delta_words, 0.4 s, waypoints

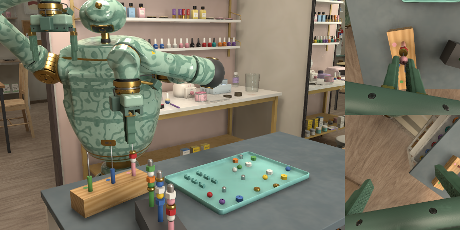R -356 56 1013, 0 100 0, 100 0 -9, 110. L -114 256 825, 0 100 1, 37 0 -93, 13. Base. Camera 410, 0 23 97, 100 1 0

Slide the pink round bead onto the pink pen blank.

R right 0 tipaway 0 L down 23 tipaway 0 open 11 B500500499
